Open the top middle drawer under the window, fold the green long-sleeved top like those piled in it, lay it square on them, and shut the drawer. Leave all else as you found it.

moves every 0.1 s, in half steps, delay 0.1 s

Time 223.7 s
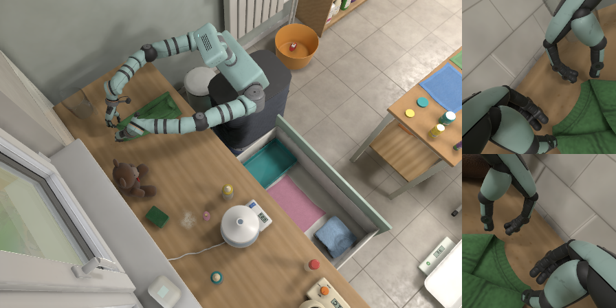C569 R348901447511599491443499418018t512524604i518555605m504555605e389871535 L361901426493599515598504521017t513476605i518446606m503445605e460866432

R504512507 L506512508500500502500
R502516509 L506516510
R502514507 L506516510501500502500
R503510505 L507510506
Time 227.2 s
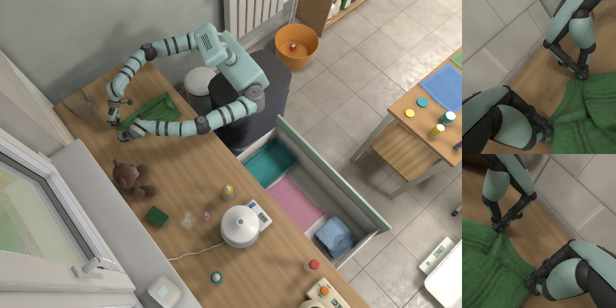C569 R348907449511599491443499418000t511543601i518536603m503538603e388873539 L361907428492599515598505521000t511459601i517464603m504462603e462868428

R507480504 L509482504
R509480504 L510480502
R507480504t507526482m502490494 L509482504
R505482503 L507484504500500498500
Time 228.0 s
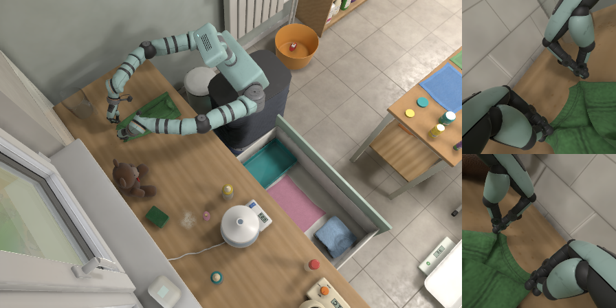C569 R349901450511599491443499418000t511545601i517535603m503540605e388870540 L363901429493599515598504521000t511459601i518464603m503463604e463863428

Rt503513494i499492494m501494496 Lt503484491i499510495m500504497
Rt502511495i500493495m500494497 Lt502490495i499507497m500502499
Rt501503499i501497499m500497499 Lt502492495i501506497m501502499
Rt500495502i503502502m500500501 Lt501499499i503501500m501500501
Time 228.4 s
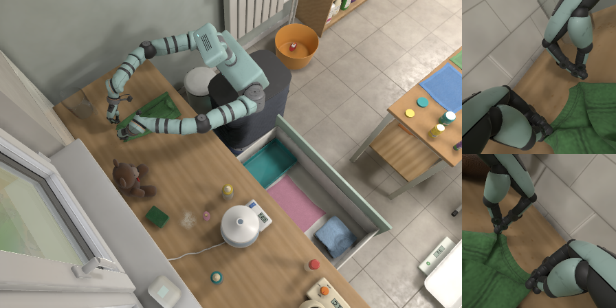C569 R349900450511599491443499418000t510546601i516536602m502540605e388870540 L363901429493599515598504521000t510460601i516462604m502461604e463863428

Rt500493503i504503503m501501501 L504496501t500505500i503497501m500498501
Rt498493502i501502501 Li500496502
Rt497492502i501503501m500502501 Lm500498501
Lt498504501
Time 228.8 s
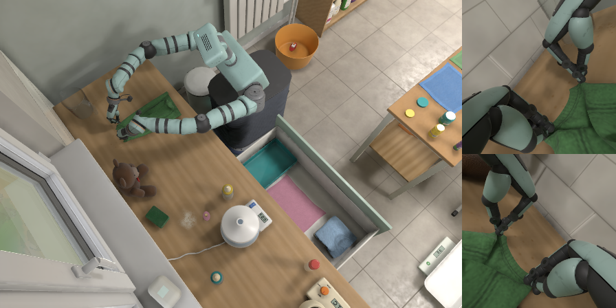C569 R349900450511599491443499418000t512543602i521539605m503540605e388870540 L362901429493599515598504521000t512461600i520461605m503461604e463863428

Ri501502501 Li501498501
Rt497494502
Rt497494501
hold
hold
Rt496496501i501501500
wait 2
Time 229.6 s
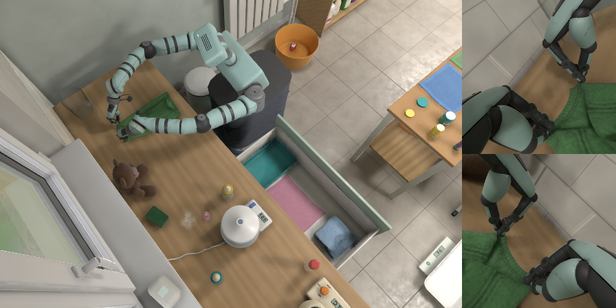C569 R349901450511599491443499418000t512543601i521539605m503540605e388870540 L362901429493599515598504521000t512462600i521459605m503461604e463863428

hold
R504496501502500500500t496497501i501501501m499501501
R504498499504500501500t496495501i501502501m499503501
R505500497508502502500t496487502i501509503m499510502
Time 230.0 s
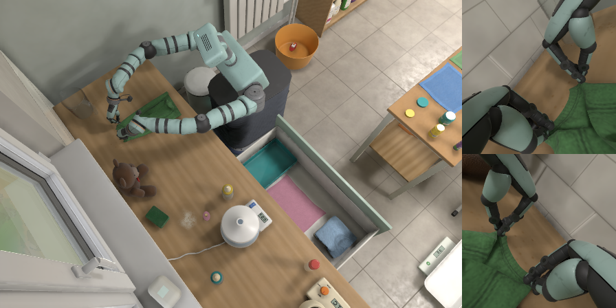C569 R349901450511599492443500418000t512543601i522540605m502539605e388870539 L362901429493599515598504521000t512462600i521459605m503461604e463863428

R507500498509504504500t496479502i502515502m499517502
R507500496509504504500t496478502i501516502m499515501 Li499500500
R507500498508502502500t499486501i499512500m501511500 L506496501
R507500498508502502500t501494500i498506499m501505499
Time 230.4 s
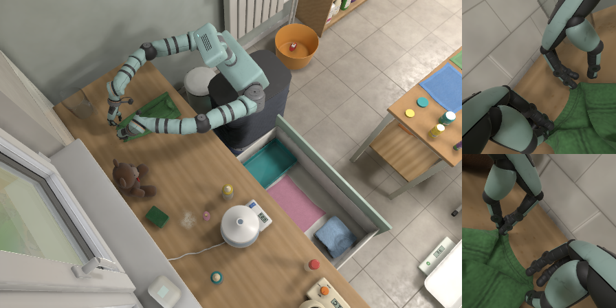C569 R350901449509600499441504419022t508522603i523557607m502556606e390869535 L362901429493599515598504521000t512462601i520459605m503461604e463863428

R507500496509504504500t502498501i498502499 Li500501500
R507500498509504504500i498501499
R506504499t502500501m501501500
R504510501i498500499
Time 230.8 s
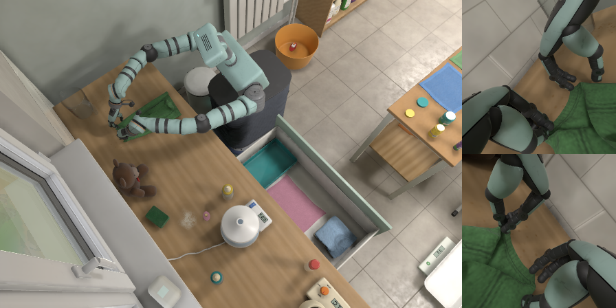C569 R351903448507600504439508421026t510520604i520559606m503558606e391868532 L362901429493599515598504521000t512462601i521459605m503461604e463863428

R503512503 Lt498503500m499498501
R503510503t501500500
R504506501i499500500
R504504501t501500500 Lt498503501
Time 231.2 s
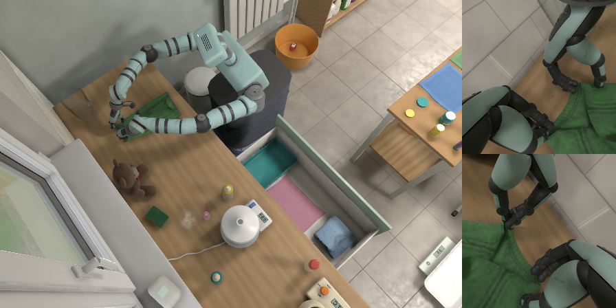C569 R351905448507600504439508421026t511520604i519558605m503559606e391869533 L362901429493599515598504521000t511463600i520459605m502460604e463863428

R504504501t501500500i499500500m500500499 Lm500498501
R501504502
R503504503
R503504503 Lt499501501
